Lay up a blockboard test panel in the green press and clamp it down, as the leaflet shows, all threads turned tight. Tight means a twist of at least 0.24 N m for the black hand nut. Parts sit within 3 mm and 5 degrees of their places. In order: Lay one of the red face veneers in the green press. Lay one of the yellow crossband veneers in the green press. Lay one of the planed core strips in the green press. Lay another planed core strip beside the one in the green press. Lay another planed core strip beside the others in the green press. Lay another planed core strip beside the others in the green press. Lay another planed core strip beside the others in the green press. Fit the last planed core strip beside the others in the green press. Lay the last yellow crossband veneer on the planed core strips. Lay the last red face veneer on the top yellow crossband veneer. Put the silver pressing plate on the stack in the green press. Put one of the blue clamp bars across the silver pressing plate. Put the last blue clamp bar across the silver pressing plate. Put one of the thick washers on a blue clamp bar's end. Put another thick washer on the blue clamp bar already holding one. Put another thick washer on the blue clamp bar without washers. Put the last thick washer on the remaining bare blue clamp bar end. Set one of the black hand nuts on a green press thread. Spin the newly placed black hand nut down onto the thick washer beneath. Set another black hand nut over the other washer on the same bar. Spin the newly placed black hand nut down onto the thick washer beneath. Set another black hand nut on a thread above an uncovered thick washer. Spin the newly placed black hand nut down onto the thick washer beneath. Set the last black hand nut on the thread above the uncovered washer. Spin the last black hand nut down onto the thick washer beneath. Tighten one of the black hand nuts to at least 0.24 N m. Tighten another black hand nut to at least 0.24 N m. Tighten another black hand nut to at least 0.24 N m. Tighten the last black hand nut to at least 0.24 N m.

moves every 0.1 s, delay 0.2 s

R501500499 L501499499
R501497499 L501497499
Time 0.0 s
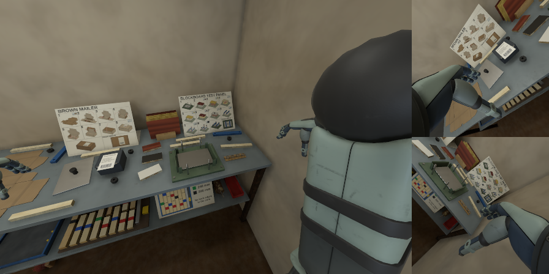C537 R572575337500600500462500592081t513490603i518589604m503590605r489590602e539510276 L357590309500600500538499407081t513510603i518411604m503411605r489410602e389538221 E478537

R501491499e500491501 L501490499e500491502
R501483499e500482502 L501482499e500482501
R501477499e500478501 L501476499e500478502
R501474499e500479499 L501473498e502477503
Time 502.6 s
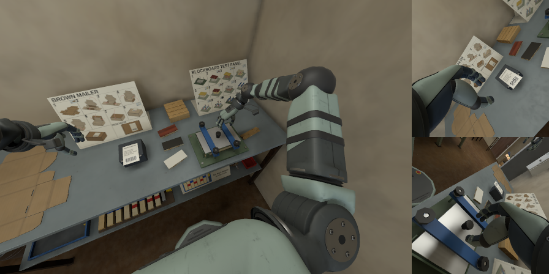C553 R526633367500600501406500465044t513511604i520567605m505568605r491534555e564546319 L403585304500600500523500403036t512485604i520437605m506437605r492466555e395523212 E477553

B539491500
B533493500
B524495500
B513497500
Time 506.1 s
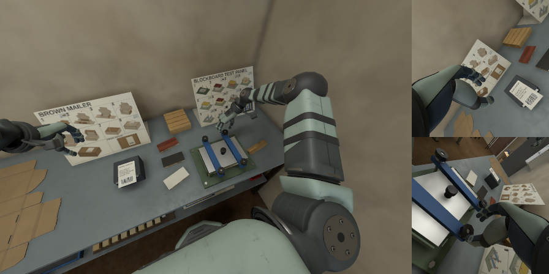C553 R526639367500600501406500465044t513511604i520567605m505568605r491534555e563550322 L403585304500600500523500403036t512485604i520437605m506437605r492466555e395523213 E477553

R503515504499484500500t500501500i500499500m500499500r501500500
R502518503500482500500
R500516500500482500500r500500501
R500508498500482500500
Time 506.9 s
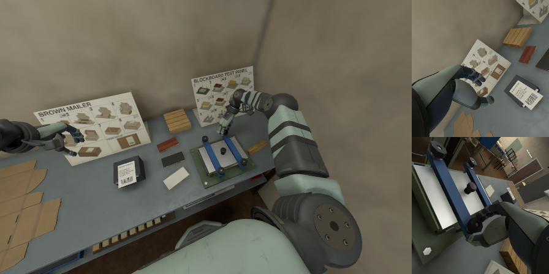C553 R527647369500600499429499430041t512512604i520566605m505567605r492534556e557568326 L403585303500600500523500403036t512485604i520437605m506437605r492466555e395523212 E477553

Rt500503500i500497500m500497500
Rt500505500i500495500m500495500
Rt500505500i500495500
Rt500504500i500495500m500495500
Rt500504500i500498500m500495500
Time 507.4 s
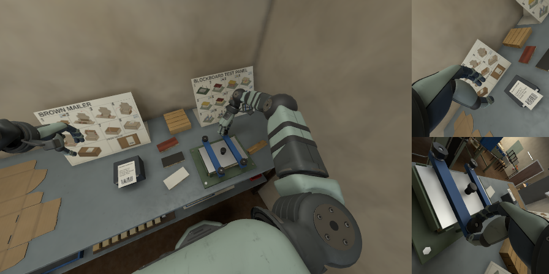C553 R527647369500600499429499429037t512515604i520564605m505564605r492534556e557569326 L403585303500600500523500403036t512485604i520437605m506437605r492466555e394523212 E477553

Rt500504500i500501500m500495500
Rt500504500i500501500m500501500
Ri500497499m500498499
Rt501514496i499491498m500492497r500500498
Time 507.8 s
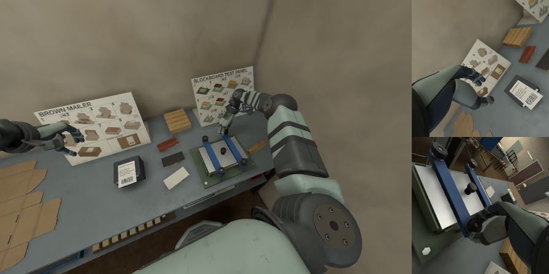C553 R527647369500600499429499430029t513519605i520562605m505560606r492534556e557569326 L403585303500600500523500403036t512485604i520437605m506437605r492466555e395523213 E477553

Rt502524492i499486497m499486495
Rt502520494i499489498m499488496r500500497
Ri499488498
Rt502523492i498487497m500489496r500500498
Rt502526490i498485496m500488495r500500498
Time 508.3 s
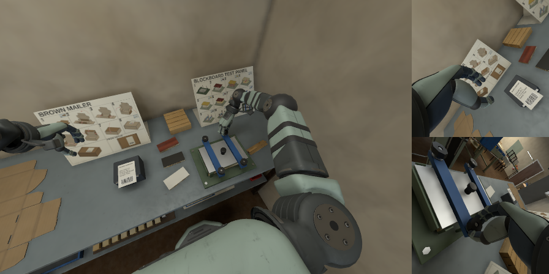C553 R527647369500600499429499430025t513521604i520560605m504557605r492534553e557569326 L403585303500600500523500403036t512485604i520437605m506437605r492466555e395523212 E477553

Rt503529489i498484496m500487495r500500498
R501499498500505500500r500500498
R501499498501516500500t502528489r500500498
R501500497501528500500t502525491i498485496m501488496r500501498
R500500498500538500500t504524491i498486496m501489496r500501498
R500500498500544500500t507525491m500488496r500501498
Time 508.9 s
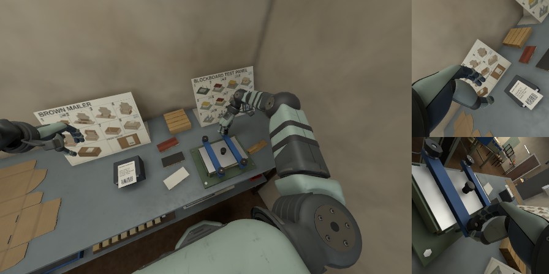C553 R527647369500600499421499438023t511522604i521560605m504557605r492534550e559566326 L403585303500600500523500403036t512485604i520437605m506437605r492466555e395523212 E477553

R500499499500546500500t511528489i497486496m499486495
R500499499500546500500t514527489m499486494r500501499e518475488
R499499499501546500500t516527489
R499499499501540500500t517527489i497487496
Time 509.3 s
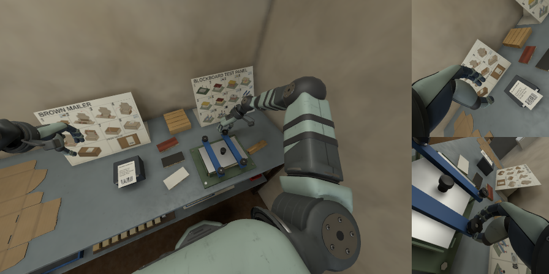C553 R526647368499600499400499497021t503524603i521557605m505557605r491535547e565552322 L403585303500600500523500403036t512485604i520437605m506437605r492466555e394523213 E477553

R499499499500528500500
R499499499500519500500t519528488
R499499499500516499500
R498499499500516499500t520528488i496486495
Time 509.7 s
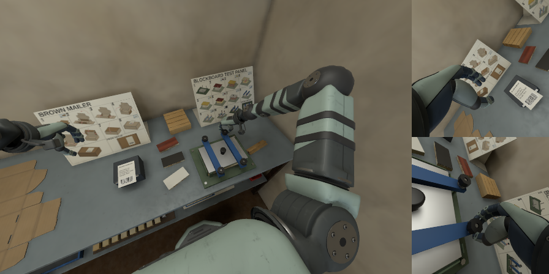C553 R527647369499600499414500552021t503523603i521557605m505557605r491536547e570544318 L403585304500600500523500403036t512485604i520437605m506437605r492466555e394523213 E477553

R498499499501516500500
R498499499501514500500t520529487
R498499499500511500500
R497500499500509500500
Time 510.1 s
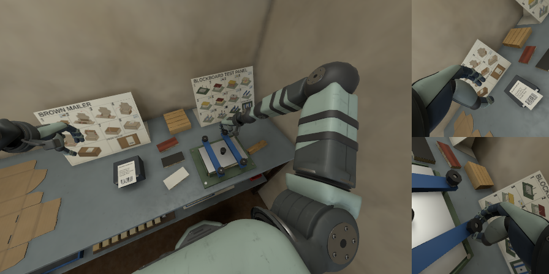C553 R527647368500600500429500571022t505523603i520557605m505556605r491536547e570542317 L403585304500600500523500403036t512485604i520437605m506437605r492466555e394523213 E477553

R497499499500508500500t520529487
R497499499500508500500
R497500499500508500500
R496499499500508500500e497501502
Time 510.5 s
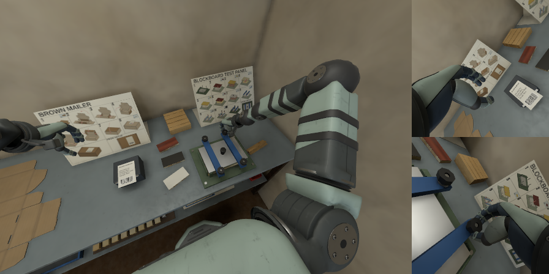C553 R527647369500600500440500580022t507523603i520558605m505556604r491536547e569541317 L403585304500600500523500403036t512485604i520437605m506437605r492466555e394523213 E477553

R496499499500508500500
R496500499500508501500
R496499499500508500500i497484495m500488496
R496499499500508500500
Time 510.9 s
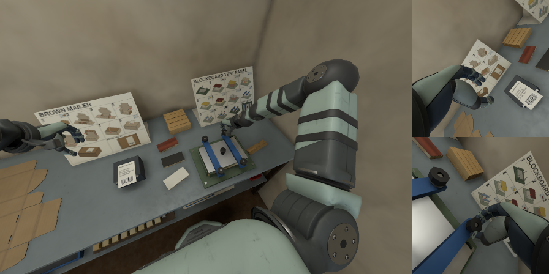C553 R527647369500600499450500586022t509522604i520558605m505556604r491536547e568541317 L403586304500600500523500403036t512485604i520437605m506437605r492466555e394523213 E477553

R496500499500508500500
R495500499500511500500
R495500499500517501500
R496500500500522501500
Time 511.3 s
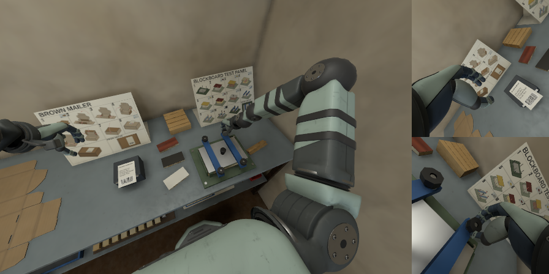C553 R527647369500600499460501592023t509522604i520558605m505556605r491536547e567540317 L403586304500600500523500403036t512485604i520437605m506437605r492466555e394523213 E477553

R495500500500524500500
R495500500500524500500
R495500500500524500500
R495499501500524500500
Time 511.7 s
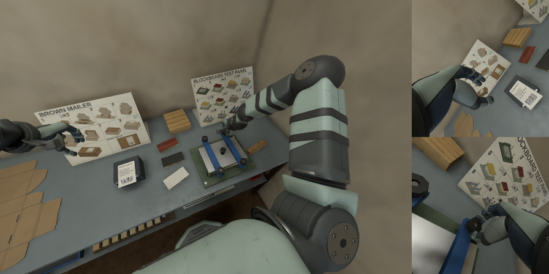C553 R527647369500600500488500599023t509522604i520558605m506555605r491536547e560539319 L403586304500600500523500403036t512485604i520437605m506437605r492466555e394523213 E477553

R491498501501524501500m499494497
R490499502501524501500
R489498503501523501500i499484495m500499500
R489498504501523501500t505524490i500487496m500497498
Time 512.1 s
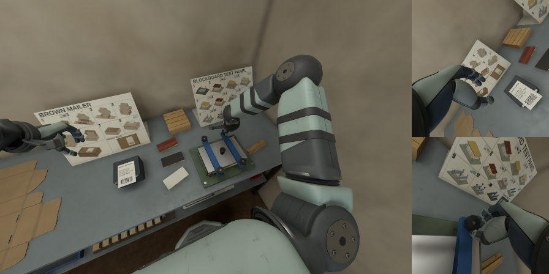C553 R528647368501600499523501597016t511525603i518558605m505548602r491536547e549540320 L403585304500600500523500403036t512485604i520437605m506437605r492466555e393523214 E477553

R488498506501523502500
R488498506501523501500
R489497505501523501500t510525490i500484496m500495499
R489497504501523502500
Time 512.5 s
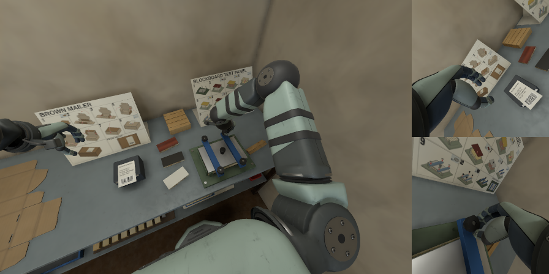C552 R528648368501600499555501583010t506528602i518556604m504546601r491536547e540544322 L403585304500600500523500403036t512485604i520437605m506437605r492466555e394523214 E477553

R490497504501523502500t512523491m500493498
R489498504501522502500t513521491i498484494m500492497
R489498504500522501500
R489498504500522502500t515518493i497484495m500490496
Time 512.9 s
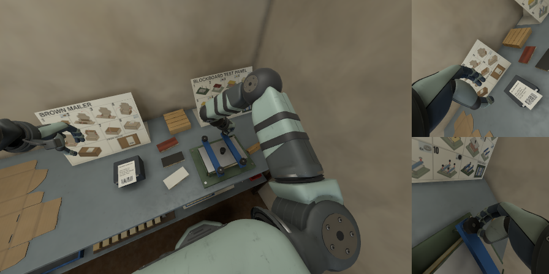C553 R528647368501600499581500559001t501536599i520553605m504546602r491536547e533548323 L403585304500600500523500403036t512485604i520437605m506437605r492466555e394523214 E477553

R489498504500522502500e479513497
R488500503500522502500t513511496i496486495m499488495e473514495
R487499502501522502500t513511495i496486494m498487494e473514494
R487499502500517502500e479514495
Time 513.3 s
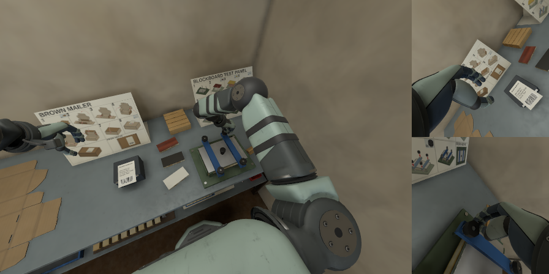C553 R529647368501600499596499527000t502546596i521549605m506547604r491536547e526554322 L403585304500600500523500403036t512485604i520437605m506437605r492466555e393523214 E477553

R488499501500508502500
hold
R488499500
hold
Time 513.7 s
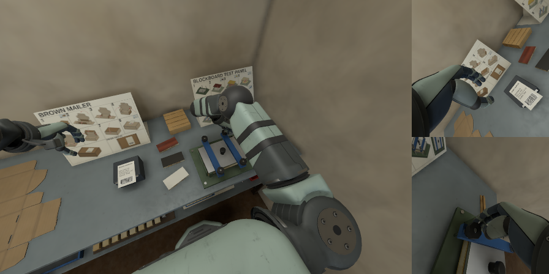C553 R529647368501600500600499502000t500549595i519547605m503548605r491536547e520558320 L403585304500600500523500403036t512485604i520437605m506437605r492466555e394523213 E477553

R498499498500500500500
hold
Rt515509497i499488495m501486493
Ri499489495
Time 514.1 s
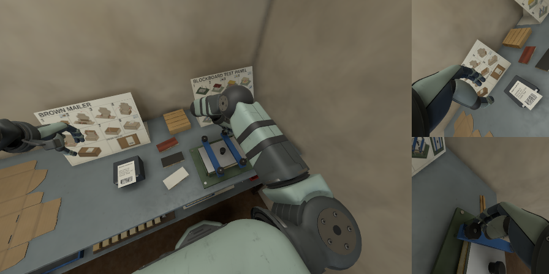C553 R529647369502600501600498501000t500548595i518545604m503547604r491536547e520558321 L403585304500600500523500403036t512485604i520437605m506437605r492466555e394523213 E477553

hold
Rt514510496i497489495m500485492
Rt514511496
R499499498500500500500t514510495
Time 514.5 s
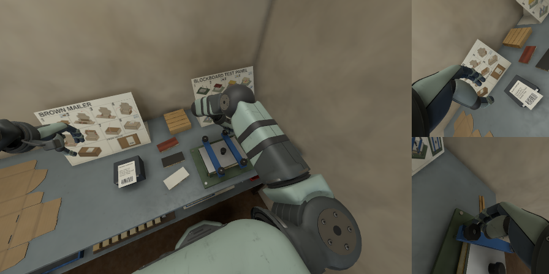C553 R530647368502600501600498501000t501548596i520543604m504546605r491536547e521557320 L403585303500600500523500403036t512485604i520437605m506437605r492466555e394523213 E477553

Rt514510494i495491496m499485493
hold
R497500498t513510493i496492496m499486493
hold
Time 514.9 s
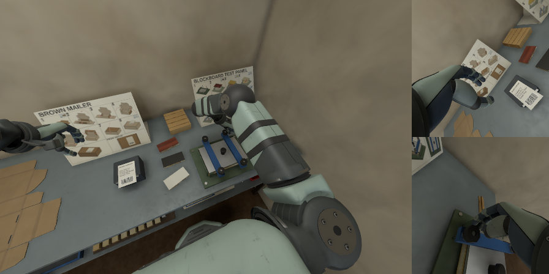C553 R532647368503600501600497500000t502549596i520540603m506546605r491536547e522557320 L403586303500600500523500403036t512485604i520437605m506437605r492466555e395523212 E477553

hold
Rt514510493i501491496m501487494
hold
Rt513511492m502489495
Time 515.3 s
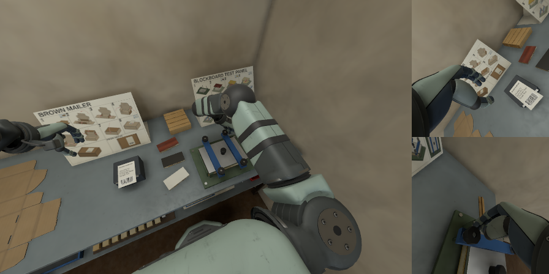C553 R532647368503600502600497500000t500547595i516539602m503544606r491536547e522557320 L403586303500600500523500403036t512485604i520437605m506437605r492466555e394523212 E477553

R489500498499498502500t512506495i498498498m504496498r500499501
R482501499498496504500t512487503i499512502m504511504r500499504
R483501499498495504500t508471505i499523502m503522504r500498508
R488501500499496503500t506464508i500517501m501519502
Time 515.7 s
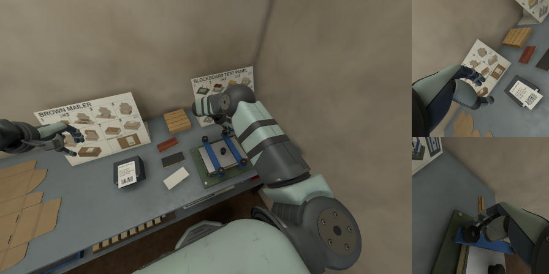C553 R531646368503600501600497501000t499545594i521540603m502543606r492536547e521557320 L403585303500600500523500403036t512485604i520437605m506437605r492466555e394523213 E477553

R493503499499497501500t505467506i500516499m501516498
R495504499499497501500t504472506i499509500
Rt506476504i499504500m500502497
Rt502497501
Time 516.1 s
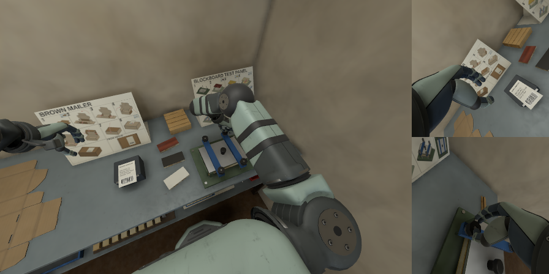C553 R528645369500600501600499505028t510524599i520563605m506566609r492534555e521556321 L403586304500600500523500403036t512485604i520437605m506437605r492466555e395523214 E477553

R501499499500499501500t500506501i500499500
R501498498t498508501
Rm500499500
Rm500499499
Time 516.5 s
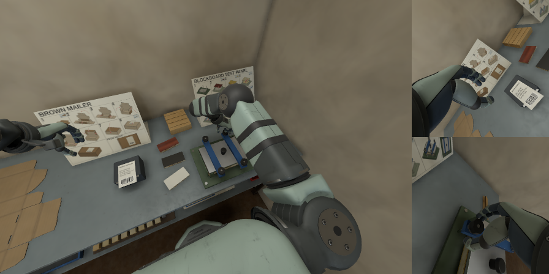C553 R527647368500600500600500507049t514507603i520567605m506568607r492534555e521556320 L403586303500600500523500403036t512485604i520437605m506437605r492466555e395523212 E477553

R501491499t500502501
R501480499t500501501
R501483498
R502493498
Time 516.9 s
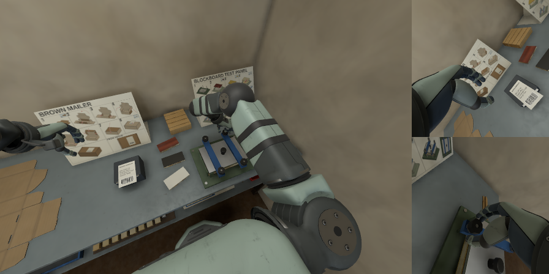C553 R527645369500600500600500508043t513511604i520567605m506567606r492534555e521555320 L403586303500600500523500403036t512485604i520437605m506437605r492466555e395523213 E477553

hold
hold
hold
hold
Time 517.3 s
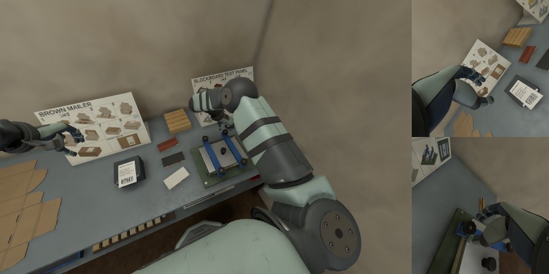C553 R527641369499600500600501508043t513512605i520567605m506567606r492534555e522552319 L403586303500600500523500403036t512485604i520437605m506437605r492466555e395523213 E477553

hold
R501499499
hold
hold
